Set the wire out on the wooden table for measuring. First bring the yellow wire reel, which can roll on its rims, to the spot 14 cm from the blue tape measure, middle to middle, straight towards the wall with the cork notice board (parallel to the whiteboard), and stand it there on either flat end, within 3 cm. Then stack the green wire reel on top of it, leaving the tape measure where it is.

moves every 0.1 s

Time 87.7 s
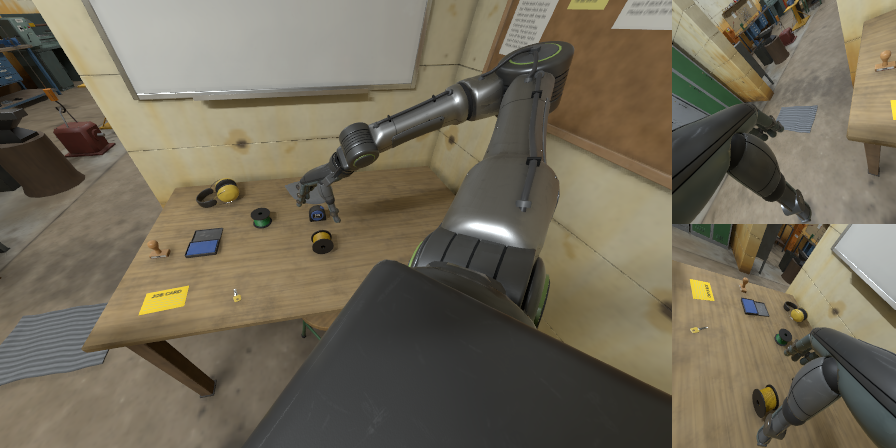C543 R488610385500600500419500558114t518487647i525624648m505625649r485625645l467623622e590525371 L324610271500600500581500442114t518513647i525376648m505375649r485375645l467377622e375617205

R503498498 L500499499
hold
Ri501500500r500488501l500497501
Ri502500500m502500500r500451492l502474508
Ri503500500r502431465l507437495
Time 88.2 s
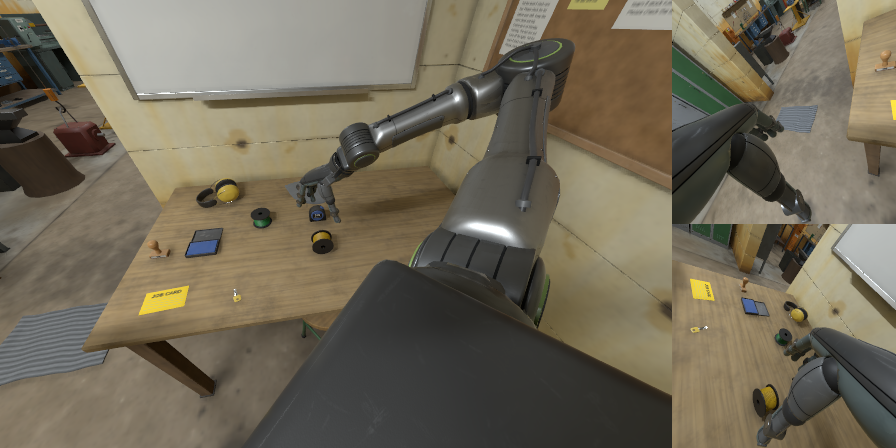C543 R488610385500600500419500558114t518487647i527624649m506625649r485587641l468603629e590524371 L324610271500600500581500442114t518513647i525376648m505375649r485375645l467377622e375617205

Rm502500500r503444438l509430461
Rr503476447l506458446
Rl501490460
Rl500501486
Rr500500498l501499496
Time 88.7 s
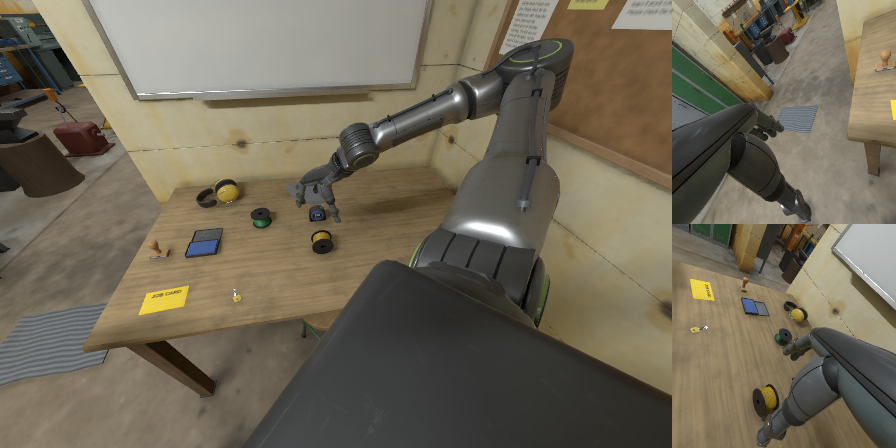C543 R488610385500600500419500558114t518487647i528624648m507625649r488547579l475545575e590524371 L324610271500600500581500442114t518513647i525376648m505375649r485375645l467377622e375617205

R503500498502498500500l501500498
R503504498506495499500
R504510496510491498500
R505515495513488497500l500501499
R505520494516485496500
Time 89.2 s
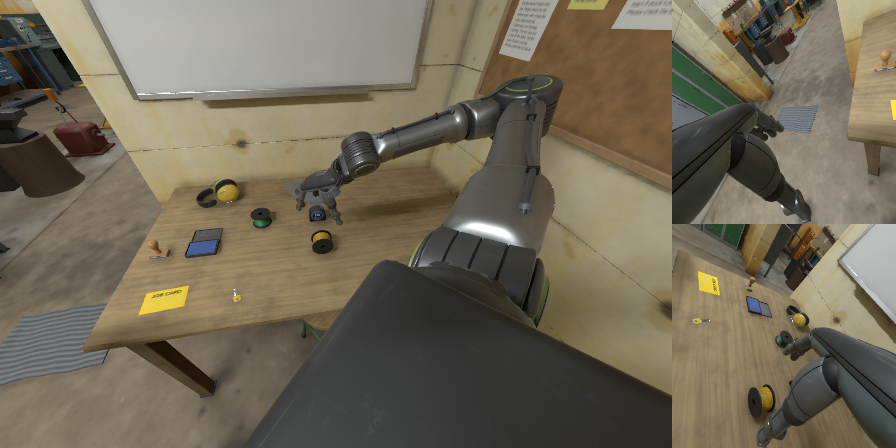C543 R489613385502599511413496549114t518487647i528624648m507625649r488547579l475546572e594537372 L324610271500600500581500442114t518513647i525376648m505375649r485375645l467377622e375617205

R505524493517484496500l500501499
R504528492518484496500
R505531492518484496500l500500499
R505534492518484496500
R505536494518484496500
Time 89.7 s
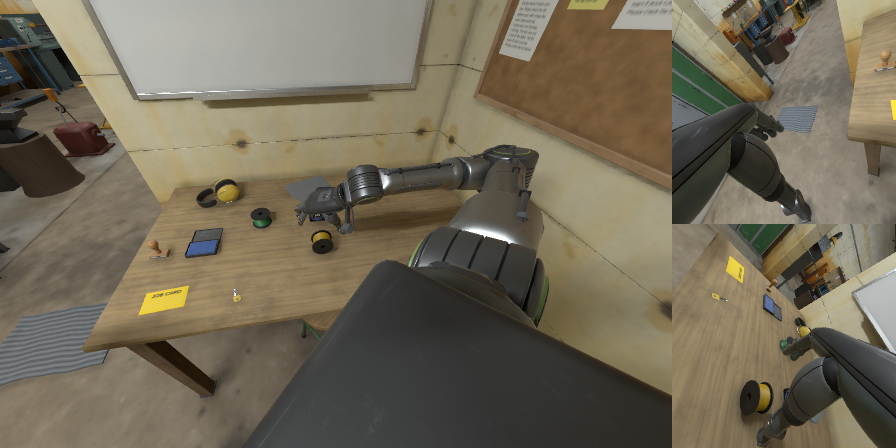C543 R490626383502594535404492527114t518487647i528624648m507625649r488547579l474546571e599569368 L324610271500600500582500442114t518513647i525376648m505375649r485375645l467377622e375617205

R505536495517484496500
R504535496517484496500
R503532497518484496500
R503530498518484497500
R502526499518484497500
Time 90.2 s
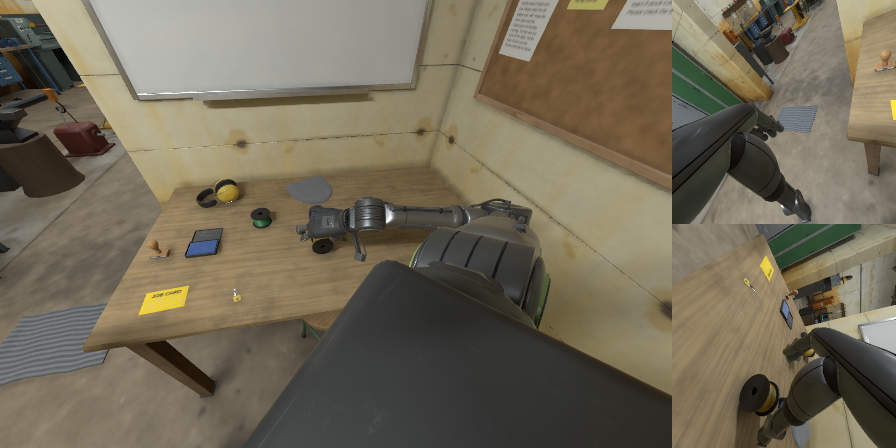C543 R491639384496583556400494503114t518487647i528624648m507625649r488547579l474546571e603597354 L324610271500600500581500442114t518513647i525376648m505375649r485375645l467377622e375617205

R503523500518484496500
R502519501516485496500
R501515501514487497500
R501510501510491498500
hold
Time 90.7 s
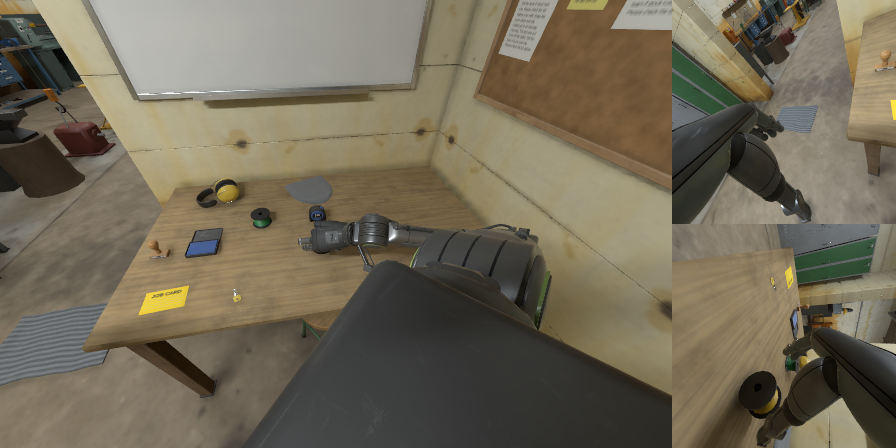C543 R491645385489571570401499484114t518487647i528624648m507625649r488547579l474546571e606609343 L324610271500600500582500442114t518513647i525376648m505375649r485375645l467377622e375617205

hold
R500500499501499500500
hold
hold
R500501500i500499500
R499508508t500504501i500494501m500496500
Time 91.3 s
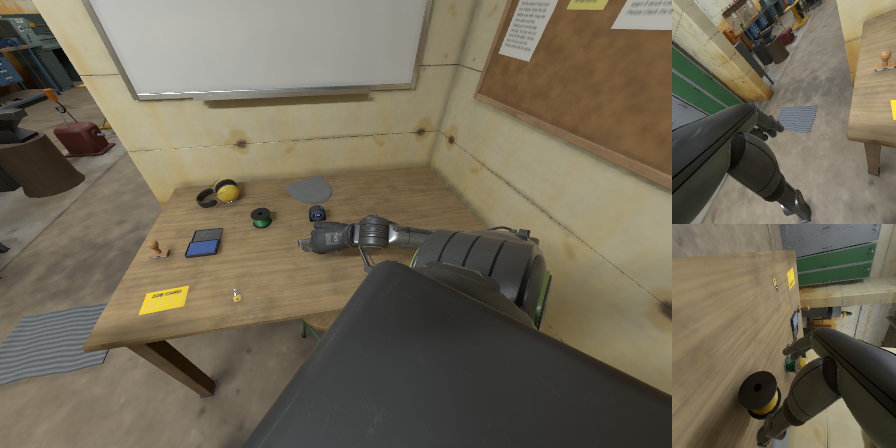C543 R491646385488570571401500483114t518487647i528623649m507625649r488547579l474546571e606610342 L324610271500600500582500442114t518513647i525376648m505375649r485375645l467377622e375617205

R497517517t500505501i500493501m500495500
R494525525t500505501i500494500m500495500
R494529528t500505500m500495500
R494527526t500505501m500498500
R496522522t500513502i500495501m500494500r500501497l501501498
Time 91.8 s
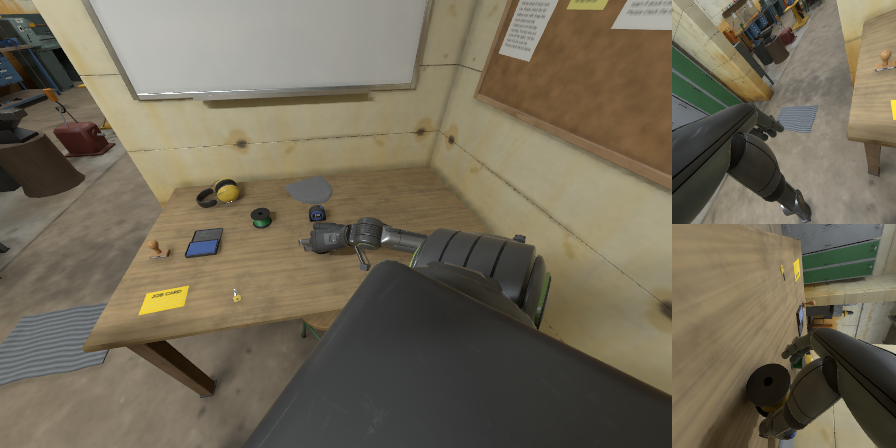C543 R489655394488570571401500483103t518496648i528615649m507617649r488547579l474546571e602617340 L324610271500600500582500442114t518513647i525376648m505375649r485375645l467377622e375617205

R497515516t500501500i500500501m500499500r500501500l501500500 L501499498
R498510510t500497499i500502500r500500501
R499506506m500501500
hold
R500500500
